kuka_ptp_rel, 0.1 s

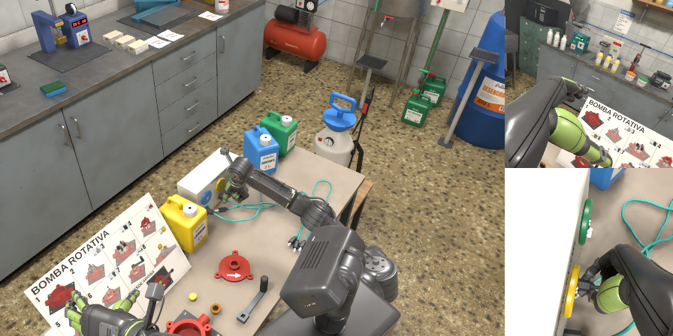R joints 69 22 -48 59 41 -93 120, 673 -222 61, 33 49 -81, 6 -87 -49, 0, tips 3 43 120, 19 62 127, 7 45 62, -10 43 56, -22 42 51. L joints 30 86 37 144 75 -101 117, 333 338 407, 79 -33 -52, -48 -86 -18, 96, tips 15 12 123, 21 -106 124, 4 -106 125, -13 -107 122, -28 -104 102. Torso joints 351. Base. Camera -193 432 1180, 55 -50 -66, -64 -76 4

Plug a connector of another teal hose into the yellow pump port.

R: PTP_REL {A1 -1.56, A2 2.03, A3 0.58, A4 3.54, A5 0.33, A6 -0.84, A7 0.64}
R: SET_thumb({thumb_x -0.8, thumb_y -3.5, thumb_z 1.6})
R: SET_index({index_x 0.0, index_y 2.2, index_z 0.8})
R: SET_middle({middle_x 0.0, middle_y 0.0, middle_z 1.5})
R: SET_ring({ring_x 0.1, ring_y -0.6, ring_z 1.1})
L: PTP_REL {A1 0.09, A2 0.10, A3 0.09, A4 0.06, A5 0.17, A6 -0.05, A7 0.10}
SET_base({forward 0.1, left 0.0, turn_left 0.10})
